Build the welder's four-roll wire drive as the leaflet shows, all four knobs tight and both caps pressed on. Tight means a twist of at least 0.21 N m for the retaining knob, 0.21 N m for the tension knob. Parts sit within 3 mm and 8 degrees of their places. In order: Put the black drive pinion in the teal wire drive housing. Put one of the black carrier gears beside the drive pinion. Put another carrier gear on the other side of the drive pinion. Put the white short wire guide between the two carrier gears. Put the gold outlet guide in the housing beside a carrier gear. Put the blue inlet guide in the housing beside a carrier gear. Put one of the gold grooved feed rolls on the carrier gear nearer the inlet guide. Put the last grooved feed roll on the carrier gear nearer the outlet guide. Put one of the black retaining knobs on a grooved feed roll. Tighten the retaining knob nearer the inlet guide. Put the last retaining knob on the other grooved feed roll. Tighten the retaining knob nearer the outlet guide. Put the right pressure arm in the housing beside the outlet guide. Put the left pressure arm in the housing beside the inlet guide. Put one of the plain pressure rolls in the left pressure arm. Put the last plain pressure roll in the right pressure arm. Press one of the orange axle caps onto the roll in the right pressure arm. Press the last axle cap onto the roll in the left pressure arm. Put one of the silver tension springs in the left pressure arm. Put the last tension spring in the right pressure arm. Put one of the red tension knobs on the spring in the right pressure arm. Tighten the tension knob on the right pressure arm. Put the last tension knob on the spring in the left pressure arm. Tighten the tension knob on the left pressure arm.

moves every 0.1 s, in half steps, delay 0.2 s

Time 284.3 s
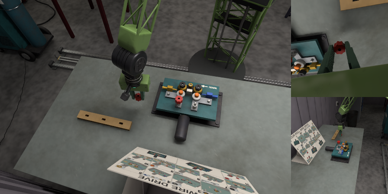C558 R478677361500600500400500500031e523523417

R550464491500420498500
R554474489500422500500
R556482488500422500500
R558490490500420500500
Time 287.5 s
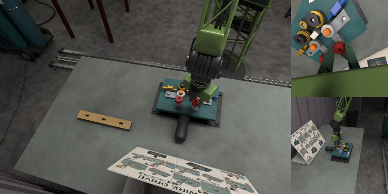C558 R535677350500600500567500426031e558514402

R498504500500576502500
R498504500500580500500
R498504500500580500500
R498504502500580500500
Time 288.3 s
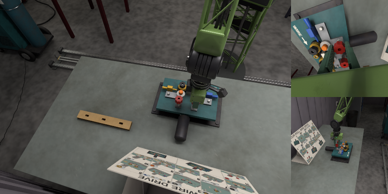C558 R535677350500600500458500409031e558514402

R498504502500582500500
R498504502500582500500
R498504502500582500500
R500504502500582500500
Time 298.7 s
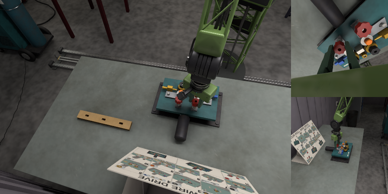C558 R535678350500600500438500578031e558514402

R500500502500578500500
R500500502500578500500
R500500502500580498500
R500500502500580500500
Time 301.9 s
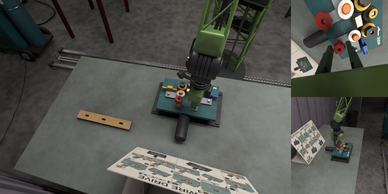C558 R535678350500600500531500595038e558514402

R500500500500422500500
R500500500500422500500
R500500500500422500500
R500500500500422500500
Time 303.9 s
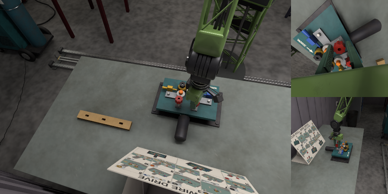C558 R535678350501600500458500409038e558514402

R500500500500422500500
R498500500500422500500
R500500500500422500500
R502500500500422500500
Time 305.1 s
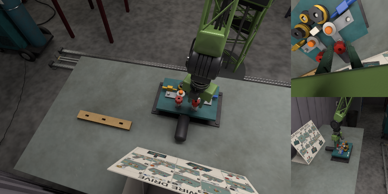C558 R535678350500600500582500443038e558514402

R500500500500504498500
R502500500500510498500
R500498502500522500500
R500498502500546500500
R500498502500568500500
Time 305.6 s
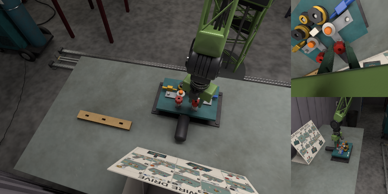C558 R535678350500600500578500438031e558514402

R500498502500578500500
R500498502500580500500
R500498502500580500500
R500498502500580500500
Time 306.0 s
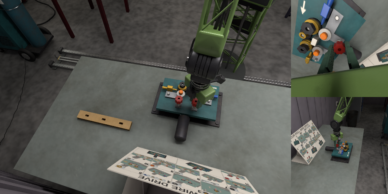C558 R535678350500600500537500407030e558514402

R500498502500580500500
R500498502502582500500
R500498502502582500500
R500498502500580500500
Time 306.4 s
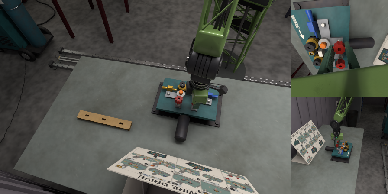C558 R535678350500600500477500403030e558514402

R500498502500578500500
R500498502502580500500
R500498502502580500500
R500498502500580500500
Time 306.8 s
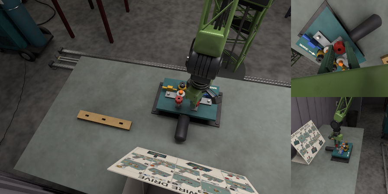C558 R535678350500600499425500434030e558514402

R500498502500580500500
R500498502502578500500
R500498502500578498500
R500498502500580498500
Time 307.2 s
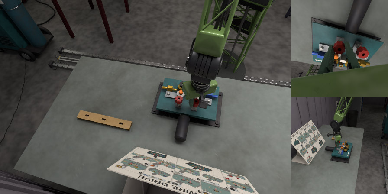C558 R535678350500600500401500490030e558514402

R500498502500580500500
R500498502500580498500
R500498502500578498500
R500498502500578500500
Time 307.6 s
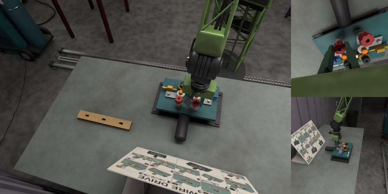C558 R535678350500600500413500549030e558514402

R500498502500580498500
R500498502500580498500
R500498502500578500500
R500498502500578500500
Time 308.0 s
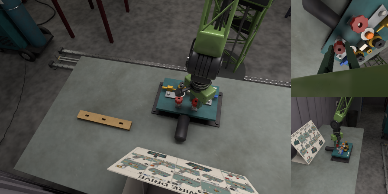C558 R535678350500600500457500590030e558514402

R500498502500580500500
R500498502500580500500
R500498502500578500500
R500498502500578500500
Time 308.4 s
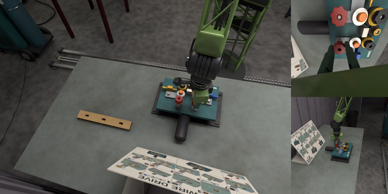C558 R535678350500600500517500598030e558514402

R500498502500580500500
R500498502500580500500
R500498502500578500500
R500498502500578500500
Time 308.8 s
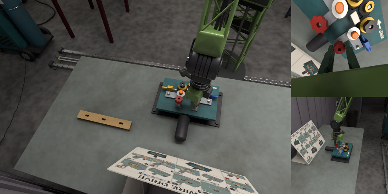C558 R535679350500600500571500570030e558514402

R500498502500580500500
R500498502500580500500
R500498502500578500500
R500498502500568500500
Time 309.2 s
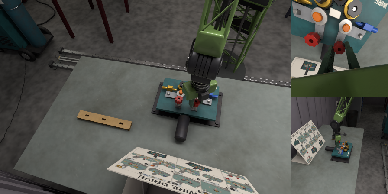C558 R535679350500600500599500517030e558514402

R500498502500538500500
R500498502500512500500
hold
hold
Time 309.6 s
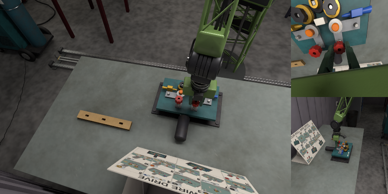C558 R535679350500600500597500477030e558514402

R500498502500498500510
R500498502500494500508
R500498500500480500500
R500500500500464500500
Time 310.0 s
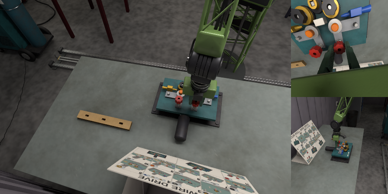C558 R535678350500600500597500477038e558514402

R500500500500446500500
R500500500500430500500
R500500500500422500500
R500500500500422500500
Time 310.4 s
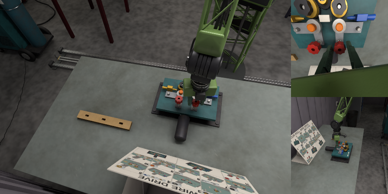C558 R535678350500600500599500511039e558514402

R500500500500422500500
R500500500500422500500
R500500500500422500500
R500500500500422500500
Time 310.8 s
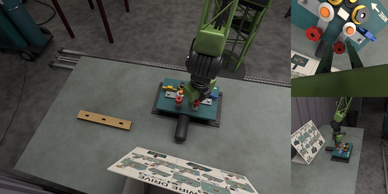C558 R535678350500600500575500566039e558514402

R500500500500422500500
R500500500500422500500
R500500500500422500500
R500500500500424500500
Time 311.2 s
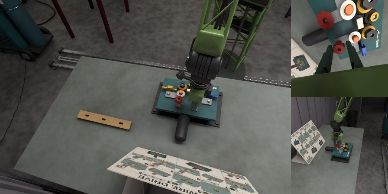C558 R535678350500600500524500597039e558514402

R500500500500424500500
R500500500500422500500
R500500500500422500500
R500500500500422500500
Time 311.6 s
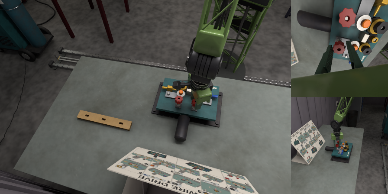C558 R535678350500600500465500594039e558514402

R500500500500422500500
R500500500500422500500
R500500500500430500500
R500500500500460500500
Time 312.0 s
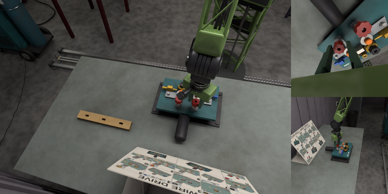C558 R535678350500600500418500557039e558514402

R500500500500488500500
hold
hold
R500500498500502500481
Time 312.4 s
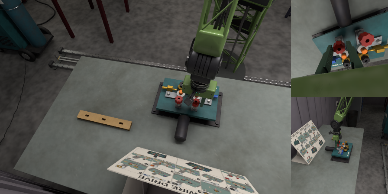C558 R535678350500600500406500534039e558514402

R500500498500504500500
R500502500502510500500
R500500500502522500500
R500500500500546500500
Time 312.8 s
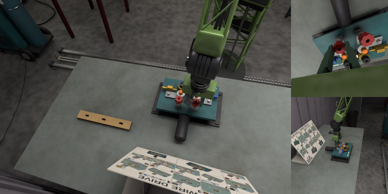C558 R535678350500600500407500536031e558514402

R500500500500568500500
R500500500500578500500
R500500500500582500500
R500500500500582500500
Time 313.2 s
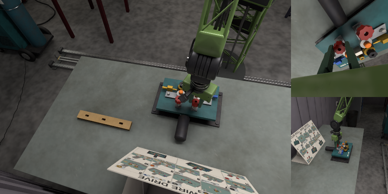C558 R535678350500600500429500570031e558514402

R500500500500580500500
R500500500502580500500
R500500500502580500500
R500500500502580500500
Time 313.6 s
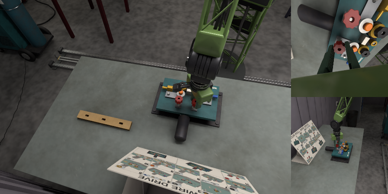C558 R535678350500600500484500599031e558514402

R500500502502580500500
R500500502502580500500
R500500502502580500500
R500500502502580500500
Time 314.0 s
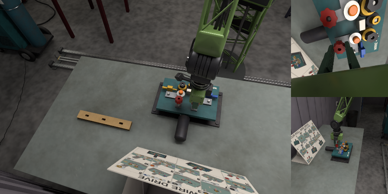C558 R535678350500600500544500590031e558514402

R500500502502582500500
R500500502502582500500
R500500502502574500500
R500500502502544500500
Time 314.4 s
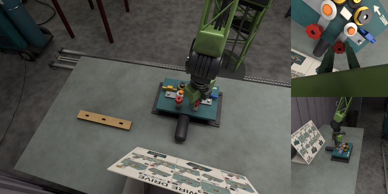C558 R535678350500600499589500546031e558514402

R500500502502516500500
hold
hold
R500500502502520498500
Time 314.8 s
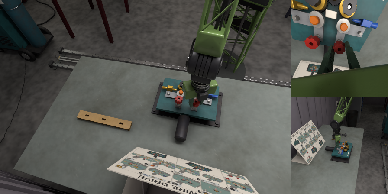C558 R535678350500600499598500519031e558514402

R500500502502542498500
R500500502502550500500
R500500502502546500500
R500500502500528498500
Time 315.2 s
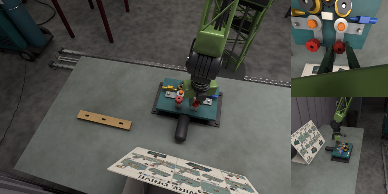C558 R535678350500600500600500498031e558514402

hold
hold
R500500502502498498510
R500500502502494498507
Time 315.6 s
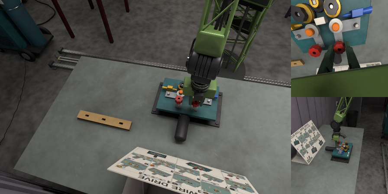C558 R535679350500600500598500481031e558514402

R500500500500482500500
R500500500500466500500
R502500500500444500500
R500500500500428500500
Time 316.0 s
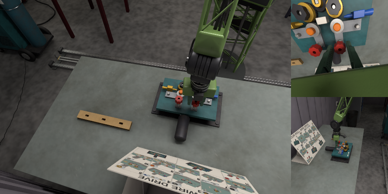C558 R535679350500600500600500490038e558514402

R500500500500424500500
R500500500500424498500
R500500500500422498500
R500500500500422500500
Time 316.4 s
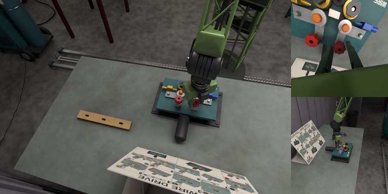C558 R535679350500600500590500543038e558514402

R500500500500422500500
R500500500500424500500
R500500500500424500500
R500500500500422500500
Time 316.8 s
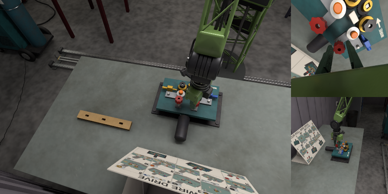C558 R535678350500600500550500587038e558515402

R500500500500422500500
R500500500500424498500
R500500500500424498500
R500500500498422500500
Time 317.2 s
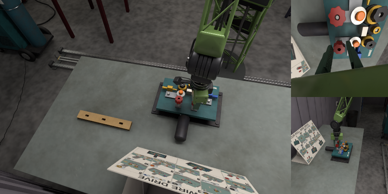C558 R535679350500600500492500600038e558515402

R500500500498422500500
R500500500500422500500
R500500500500422500500
R500500500500424500500
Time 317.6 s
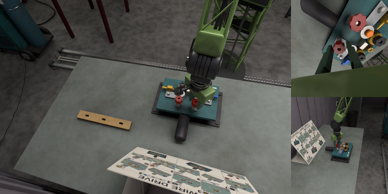C558 R535678350500600500437500577038e558514402

R500500500500424500500
R500500498500432500500
R500500500500462500500
hold
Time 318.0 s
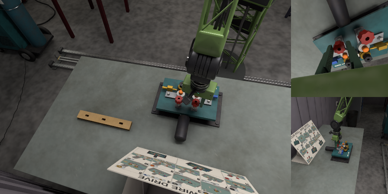C558 R535679350500600500404500529038e558514402

R500500500
hold
hold
R500500500500502500481
R500500500500504500500
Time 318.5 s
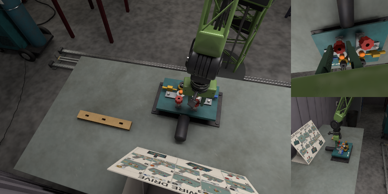C558 R535678350500600500402500519038e558514402

R500500500500510500500
R500500500500520500500
R500500500500544500500
R500500500500568500500
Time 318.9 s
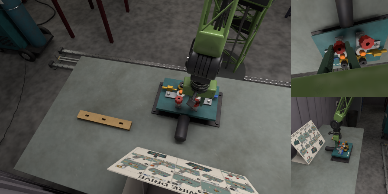C558 R535679350500600500404500528031e558514402

R500500500500576500500
R500500500500578500500
R500500500502578500500
R498500500502578500500
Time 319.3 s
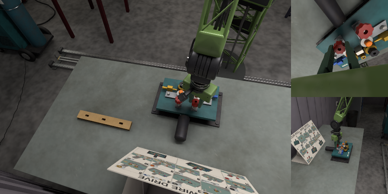C558 R535679350500600500433500575031e558514402

R498500500502578500500
R498500500502578500500
R500500500502576500500
R500500500502576500500
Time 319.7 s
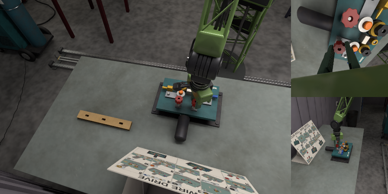C558 R535679350500600500488500599031e558514402

R498500502502578500500
R498500502502578500500
R500500502502578500500
R500498502502578500500
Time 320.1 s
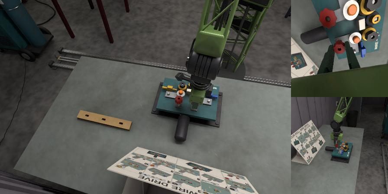C558 R535679350500600500546500589031e558514402

R500498502502578500500
R500498502502578500500
R500498502502578500500
R500498502502562500500
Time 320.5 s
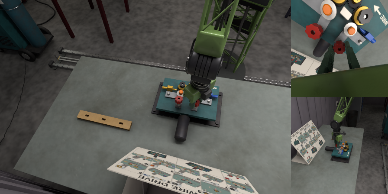C558 R535679350500600500588500547031e558514402

R500498502502530500500
hold
hold
R500498502500522498500
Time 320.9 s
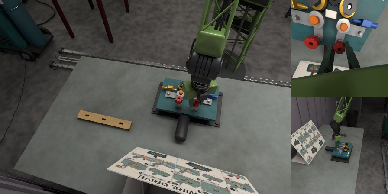C558 R535679350500600500598500520031e558514402

R500498502500544498500
R500498502500550500500
R500498502500546498500
R500498502500528498500
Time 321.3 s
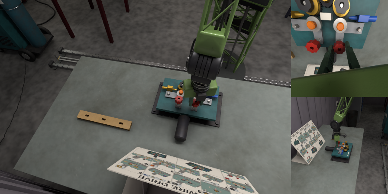C558 R535679350499600500600500494031e558514402

hold
R500498502500502498500
hold
R500498502500500498510
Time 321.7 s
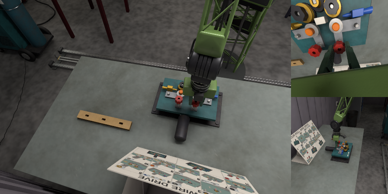C558 R535679350500600500598500481031e558514402

R500498502500498498507
R500498502500496500500
R500500500500482500500
R502500498500464500500
R500500500500444500500
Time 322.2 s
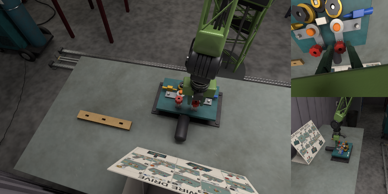C558 R535678350500600500599500484038e558514402

R500500500500428500500
R500500500500422500500
R500500500500422500500
R500500500502422500500
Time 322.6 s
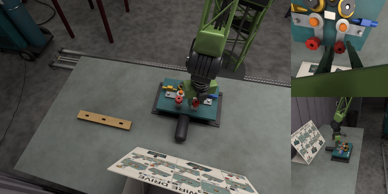C558 R535678350500600500595500530038e558514402

R500500500502420500500
R500500500500420498500
R500500500500420498500
R500500500500420500500
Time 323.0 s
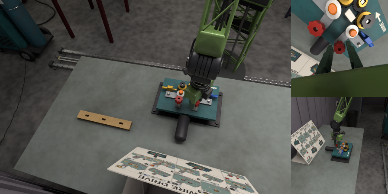C558 R535678350500600500560500580038e558514402

R500500500500420500500
R500500500500422500500
R500500500500422500500
R500500500500420500500
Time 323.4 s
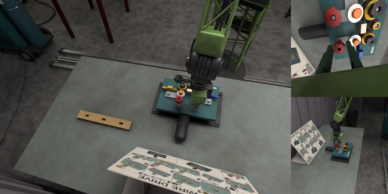C558 R535678350500600500502500600038e558514402

R500500500500420500500
R500500500500420498500
R500500500500420498500
R500500500500422500500
